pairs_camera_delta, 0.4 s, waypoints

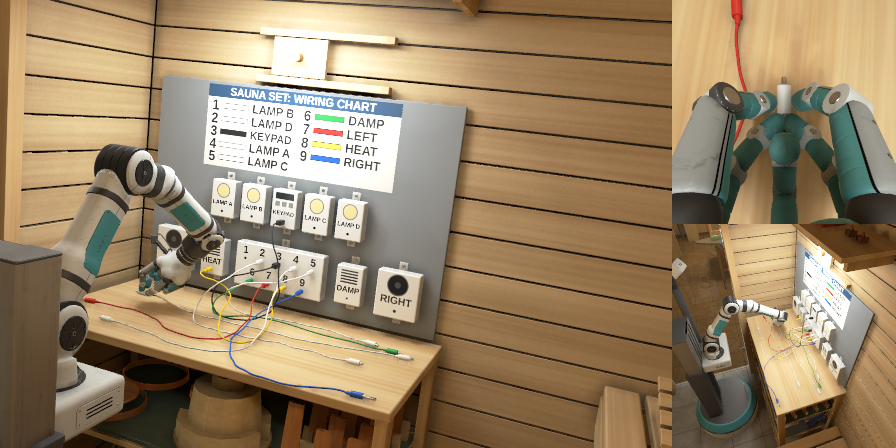R -515 187 1867, -70 64 32, 70 50 51, 18, tips 0 -24 147, 24 -8 147, 5 4 145, 13 -17 93, -5 -3 145. Base. Camera 609, 11 -98 -17

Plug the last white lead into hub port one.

position x=+16 y=-58 z=-7 rotation rx=-8.3 ry=+26.1 rz=-6.0 grip=-1 thumb thumb_x=+0 thumb_y=-1 thumb_z=+1 index index_x=+0 index_y=+0 index_z=+0 middle middle_x=-8 middle_y=-7 middle_z=-7 ring ring_x=+0 ring_y=+0 ring_z=+0 little little_x=+9 little_y=+5 little_z=-7 | base forward=+0 left=+0 turn_left=+0.0
